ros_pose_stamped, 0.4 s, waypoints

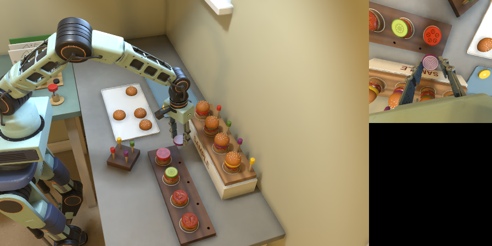R 592 -34 119, 6 4 -100, -63 78 -1, 50. Base. Camera 426 -918 1044, 15 71 -69, 99 -16 4
pose: {position: {x: 0.5924, y: -0.0336, z: 0.1192}, orientation: {x: -0.332, y: 0.942, z: 0.008, w: 0.037}}
gripper: {position: 0.0498}
base: {forward: 0.0000, left: 0.0000, turn_left: 0.000}

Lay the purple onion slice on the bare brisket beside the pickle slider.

pose: {position: {x: 0.5715, y: -0.1819, z: 0.1127}, orientation: {x: -0.332, y: 0.943, z: 0.008, w: 0.035}}
gripper: {position: 0.0485}
base: {forward: 0.0000, left: -0.0001, turn_left: 0.000}
